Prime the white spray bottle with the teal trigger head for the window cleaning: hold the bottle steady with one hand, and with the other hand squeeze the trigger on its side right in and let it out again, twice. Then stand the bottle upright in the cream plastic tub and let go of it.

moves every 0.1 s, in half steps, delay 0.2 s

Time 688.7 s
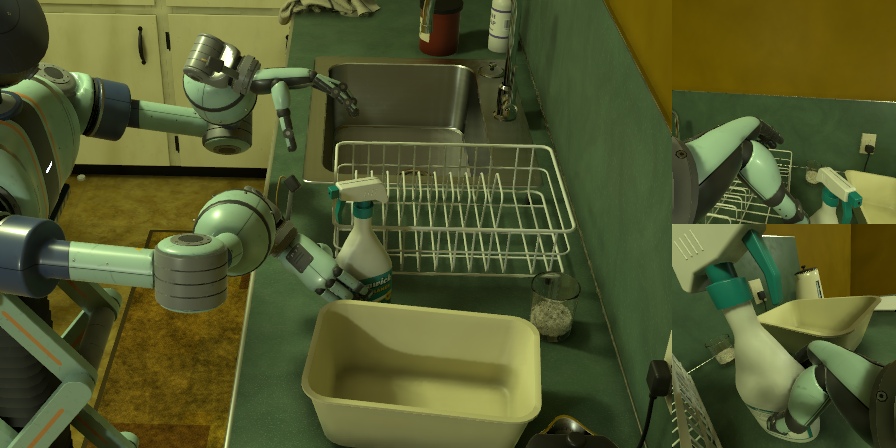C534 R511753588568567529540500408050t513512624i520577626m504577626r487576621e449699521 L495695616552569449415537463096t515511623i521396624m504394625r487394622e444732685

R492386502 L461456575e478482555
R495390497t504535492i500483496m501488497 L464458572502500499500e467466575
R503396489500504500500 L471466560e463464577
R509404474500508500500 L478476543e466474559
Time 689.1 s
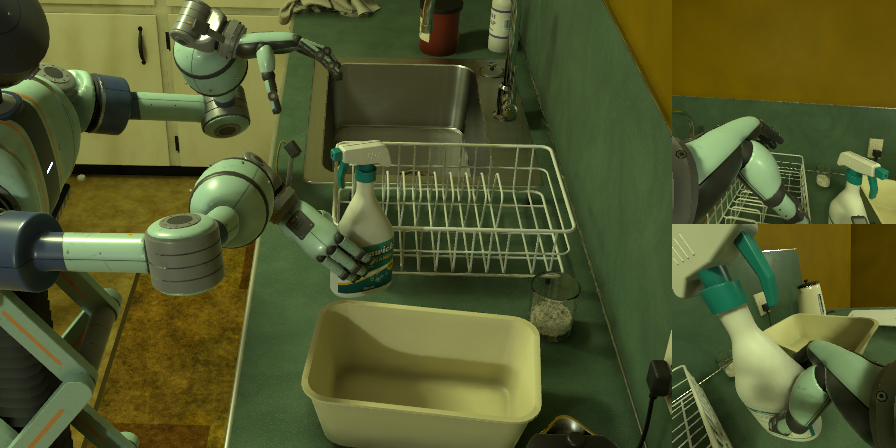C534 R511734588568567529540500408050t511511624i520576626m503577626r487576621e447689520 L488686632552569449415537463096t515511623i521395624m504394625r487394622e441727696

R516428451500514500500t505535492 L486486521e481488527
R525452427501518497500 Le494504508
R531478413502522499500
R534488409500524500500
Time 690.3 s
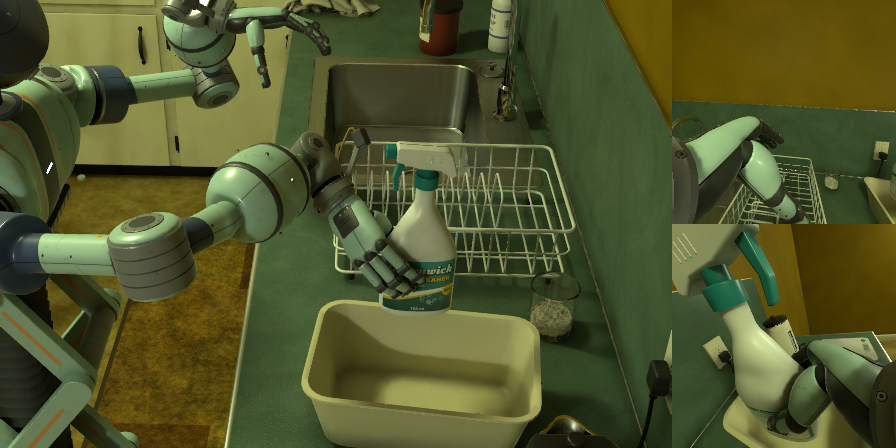C534 R530713543574567500500500400050t514511625i521576626m504577626r487576621e440681505 L484681642552569450415537463096t515511623i521395624m504394625r487394622e435720709

R506576467
R498584488
R492574502
R492550502
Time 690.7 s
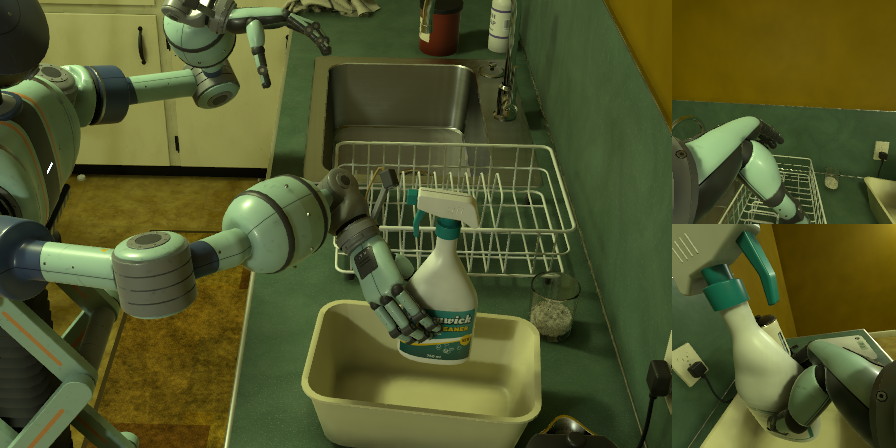C534 R535725530574567492489500401050t514511625i521576626m504577626r487575621e441688503 L484681642552569450415537463096t515511623i521395624m504394625r487394622e435720709

R492520502
hold
hold
hold
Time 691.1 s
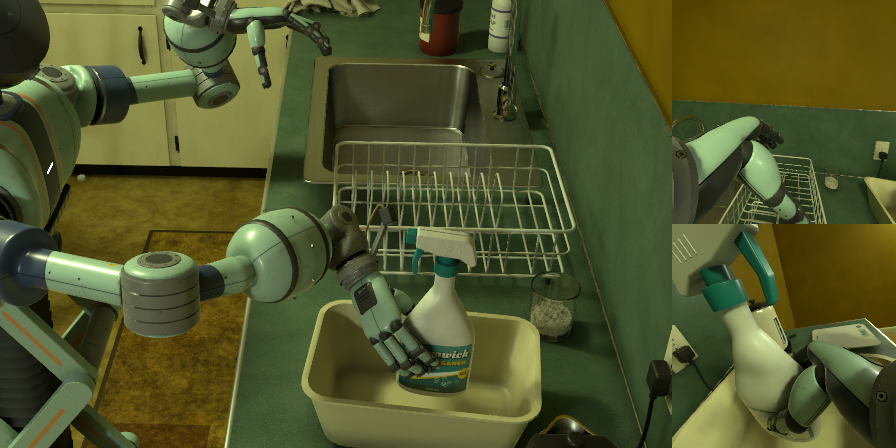C534 R535738530574567492489500401050t514511625i521576626m504577626r487576621e442694503 L484681642552569450415537463096t515511623i521395624m504394625r487394622e435720709

R494494502
Rt506536491
hold
L492496500
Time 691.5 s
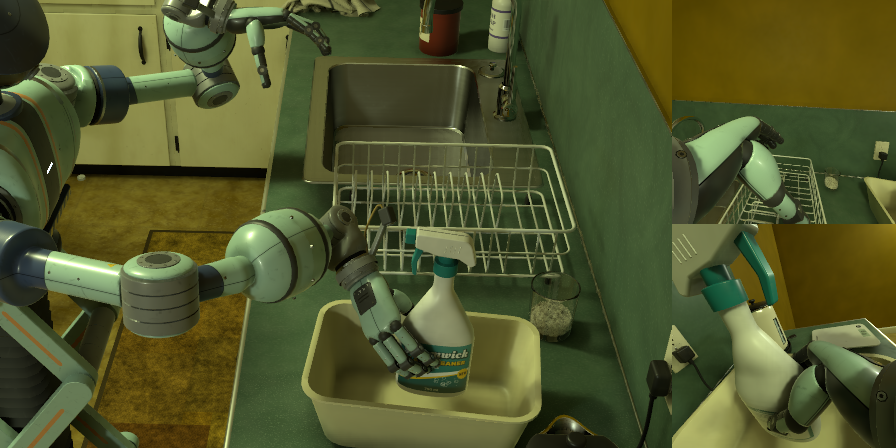C534 R535737530574567492489500401050t514511625i521576626m504577626r487576621e442694503 L484681642552569450415537463096t515511623i521395624m504394625r487394622e435720709

hold
hold
hold
R494506500
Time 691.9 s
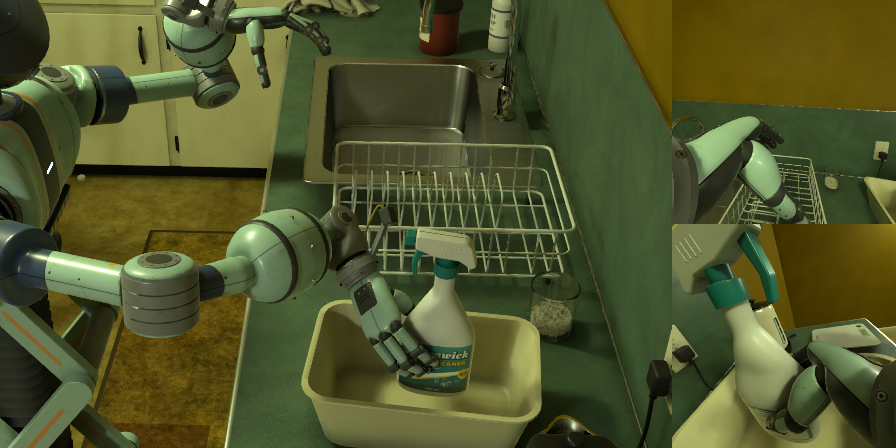C534 R535738530574567492489500401050t516512625i521577626m504577626r487575621e442694503 L484681642552569450415537463096t515511623i521395624m504394625r487394622e435720709

R494518500t503536491
R492532500
R492534502
R494530502
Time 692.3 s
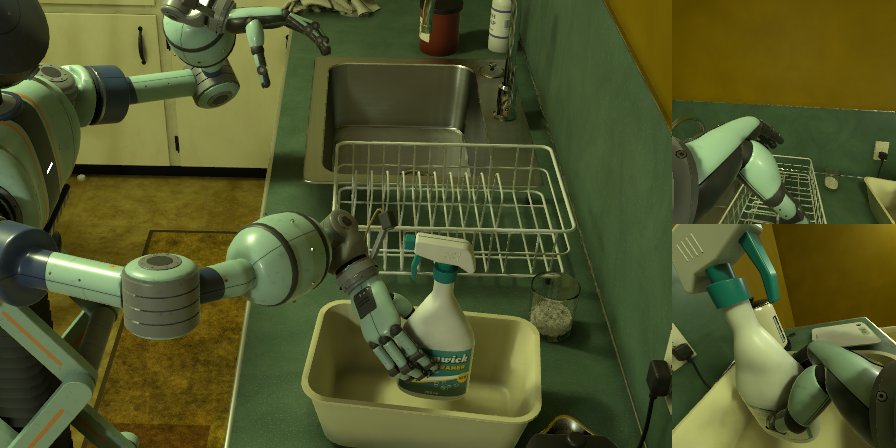C534 R535740530574567492489500401050t516512625i521577626m504577626r487575621e442695504 L484681642552569450415537463096t515511623i521395624m504394625r487394622e435720709

R494522502
R492516500t502535492
R492512500
R494512500
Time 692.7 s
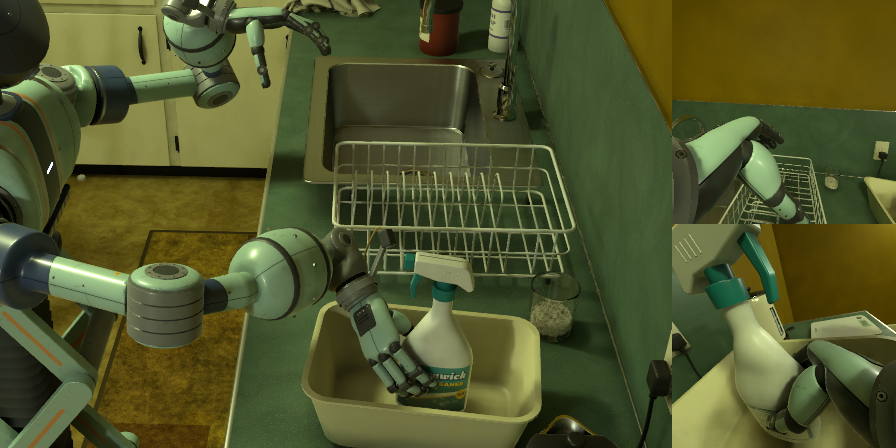C534 R535748530574567492489500401050t516512625i521577626m504577626r487575621e443699504 L484681642552569450415537463096t515511623i521395624m504394625r487394622e435720709

R494512500
hold
hold
hold
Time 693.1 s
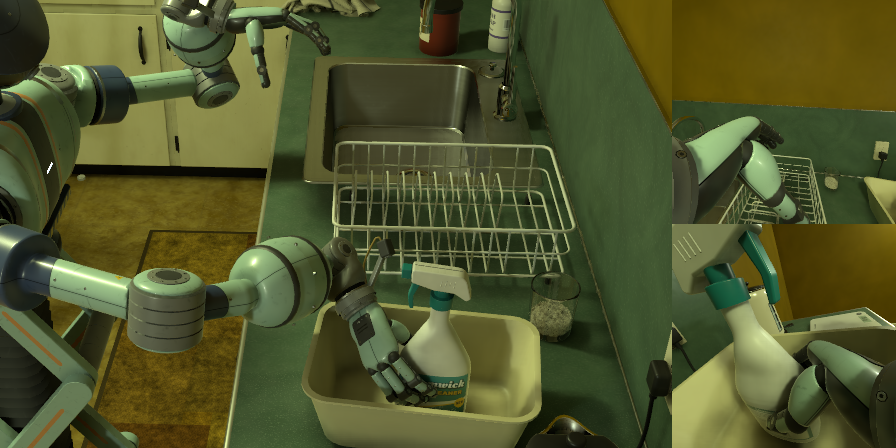C534 R535752530574567492489500401050t515512625i521577626m504577626r487575621e443701505 L484681642552569450415537463096t515511623i521395624m504394625r487394622e435720709

R496502501t501526495i500486497m501491498r500496499
Rt500509499i500495499m500497499r500499500
Rt500499500i500501500m500501500r500501500
hold
Ri500501500m500501500r500501500
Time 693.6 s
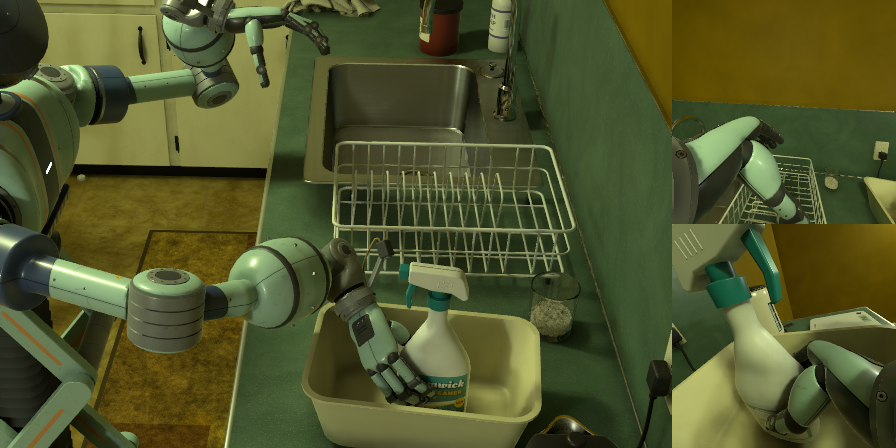C534 R535752530574566492489500401052t515511624i521577625m504577626r487576621e443701505 L483681642552569450415538463096t515511623i521395624m504394625r487394622e435720709

Rt499500500i500501500m500501500r500501500
Rt500498500i500503500m500503500r500503500
Rt500495500i500506500m500507500r500507500
R496498499t500495500i500509500m500509500r500510500
R496498499500502500500t500494500i500510500m500510500r500512500
Rt500494500i500509500m500508500r500511500
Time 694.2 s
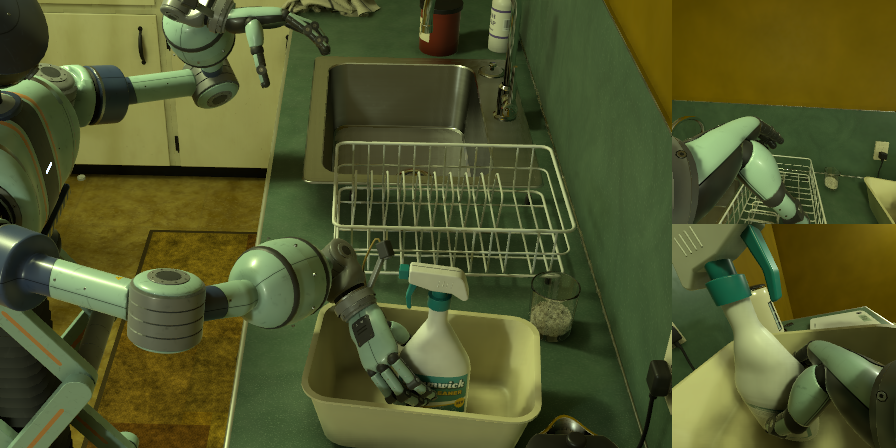C534 R535752530574567492489500401059t515507625i521582626m504582626r487580621e443702505 L484681642552569450415537463096t515511623i521395624m504394625r487394622e435720709

Rt500496500
hold
Rr501501500
R494496500
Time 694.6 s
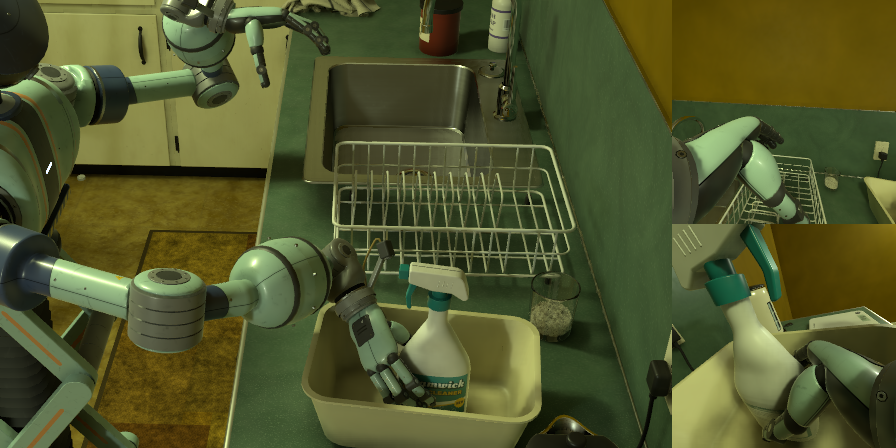C534 R535752530574567491488500401077t515500625i521593626m504592626r487593622e443702505 L484681642552569450415538463096t515511623i521395624m504394625r487394622e435720709

R484486501
R470474503
R453458504
R443446505
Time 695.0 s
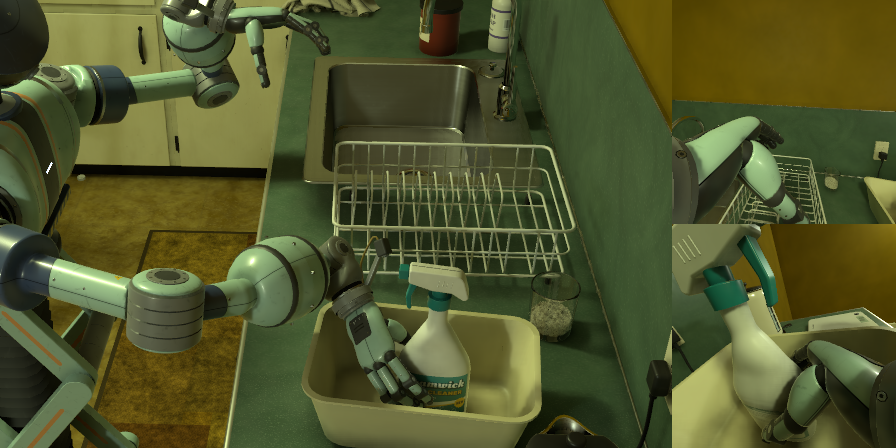C534 R533751531574567491488500401078t515500625i521594626m504593626r488594622e443701504 L484681642552569450415537463096t515511623i521395624m504394625r487394622e435720709

R441438506501496497500
R445434507500494494500
R451430505499490490500
R455428504500488487500
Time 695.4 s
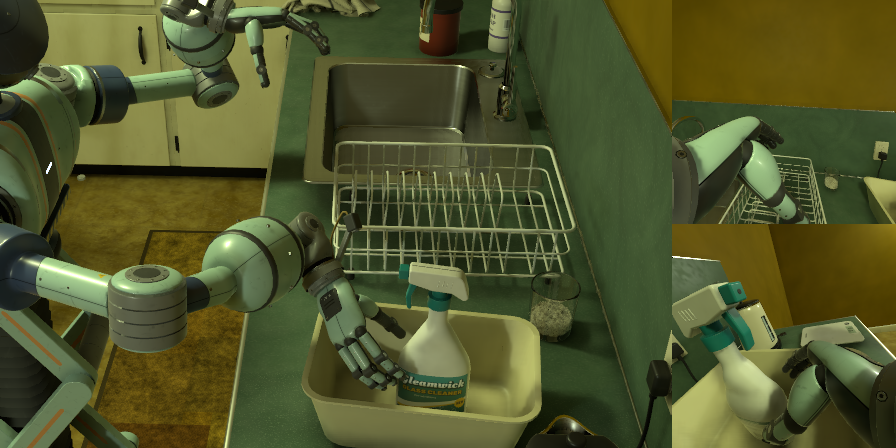C534 R522739532575565493490500400078t515500625i521594626m504593626r488594622e439695498 L483681642552569450415538463096t515511623i521395624m504394625r487394622e435720709

R459424502502486485500
R463426501500484485500
R469440501498486488500
R477456501500490492500
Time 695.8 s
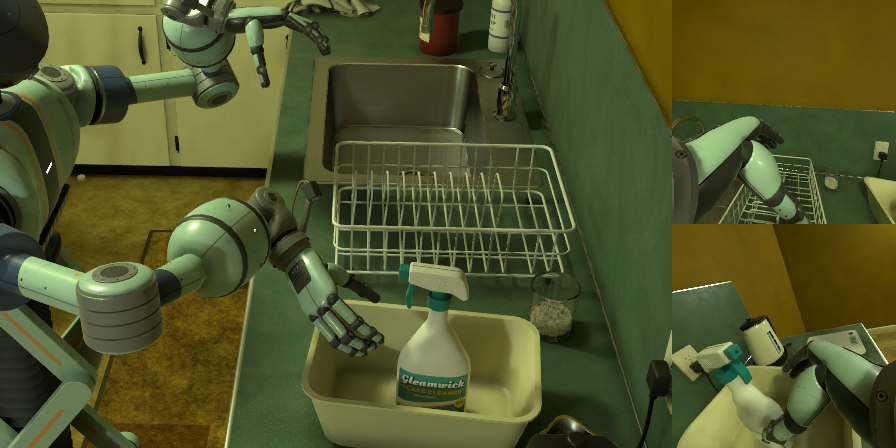C534 R513724533582557500500501400078t515500625i521594626m504593626r488594622e432689490 L484681642552569450415537463096t515511623i521395624m504394625r487394622e435720709

R488476502500496494500
hold
hold
hold
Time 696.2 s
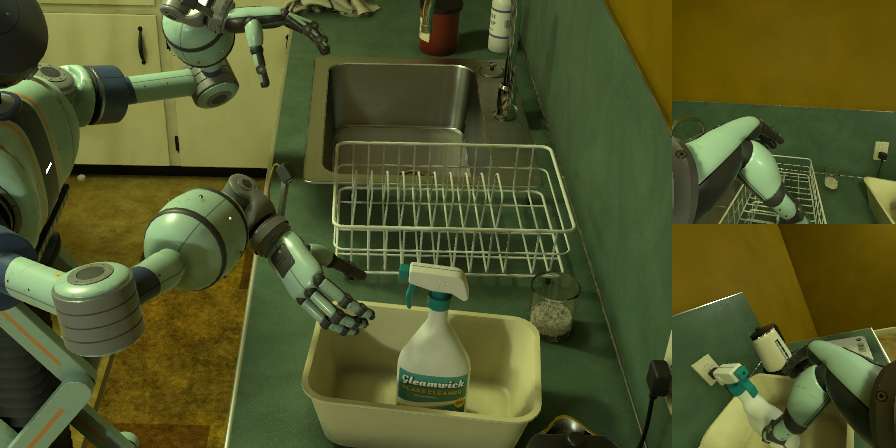C534 R510716533585553505506500400078t515500625i521594626m504593626r488594622e427686485 L483681642552569450415538463096t515511623i521395624m504394625r487394622e435720709

hold
hold
hold
hold
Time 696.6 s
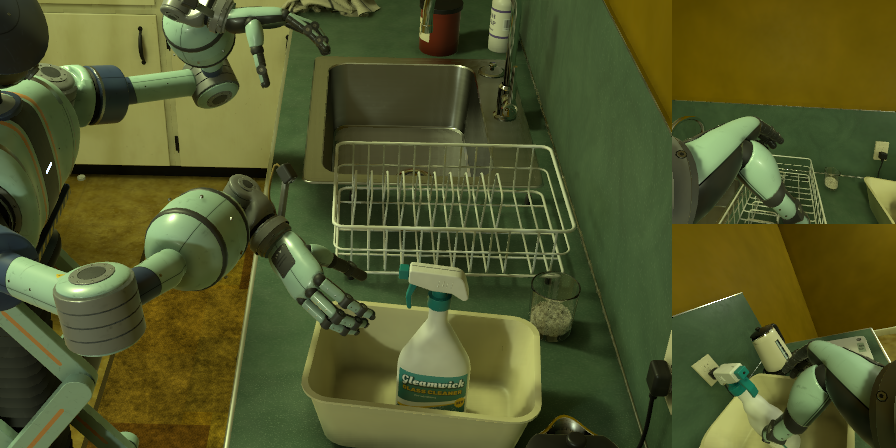C534 R510716533585553505506500400078t515500625i521594626m504593626r488594622e427686485 L483681642552569450415537463096t515511623i521395624m504394625r487394622e435720709

hold
hold
hold
hold
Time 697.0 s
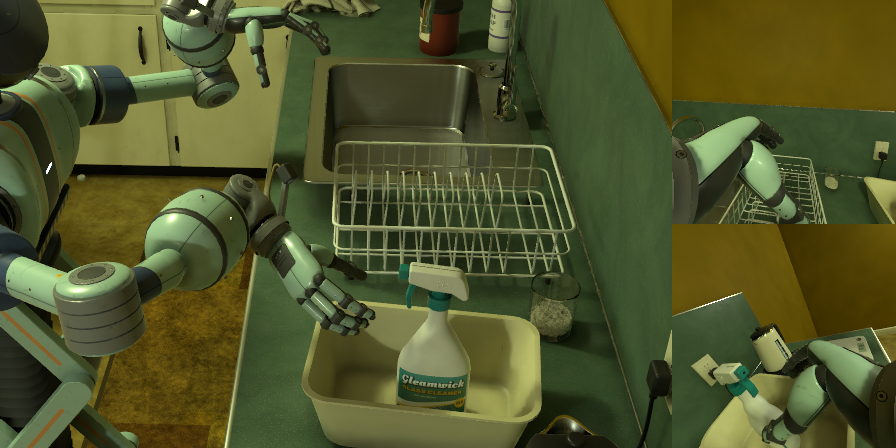C534 R510716533585553505506500400078t515500625i521594626m504593626r488594622e427686485 L484681642552569450415537463096t515511623i521395624m504394625r487394622e435720709

done
